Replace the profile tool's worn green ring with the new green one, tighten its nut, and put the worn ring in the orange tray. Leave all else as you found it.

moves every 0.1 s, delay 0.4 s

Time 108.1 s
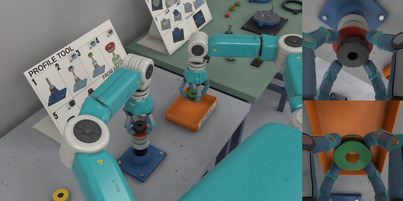C541 R538718505500600500524500403043t500472622i527500622m500529622r471500622e609661489 L492698446500600500423500564049t500532623i531500623m500469623r469500623e466645378

Ri484495494r518495493 Lt500497500i498500500m500501500r502500500
Ri484495494r518495493 L501499499500504500500t500494498i494500498m500506498r507500498
Ri484495494r518495493 L501498499501523500500t500483493i479500491m500521491r522500490
Ri484495494r518495493 L501498499501544500500t500474486i467500480m500534480r534500479
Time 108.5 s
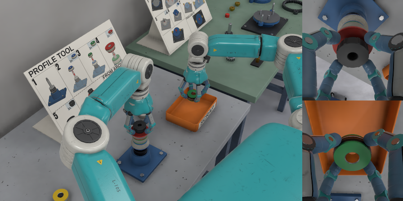C541 R538718505500600500524500403043t500472622i527500622m500529622r471500622e609661489 L492698446500600500423500564041t500527624i528500623m500472623r472500623e466645378

Ri484495494r518495493 L501498499500553500500t500472483i464500476m500536476r537500475
Ri484495494r518495493 L501498499500555500500t500475486i468500480m500533480r534500479
Ri484495494r518496493 L501498498500555500500t500481490i475500486m500526486r527500485
Ri484495494r518496493 L501498498501555500500
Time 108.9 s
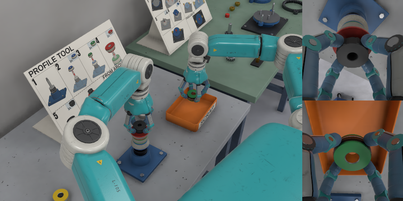C541 R538718505500600500524500403043t500472622i527500622m500529622r471500622e609661489 L492698446500600500434500575034t500523623i523500622m500476622r476500623e466646378

Ri484495494r518496493 L501498498500556499500t500479489i473500485m500528485r528500484
Ri484495494r518496493 L501498498500556499500t500477487i470500482m500531481r532500481
Ri484495494r518496493 L501498498500555500500t500474485i467500478m500534478r535500477
Ri484495494r518496493 L501498498501555500500t500473484i465500477m500535477r536500476
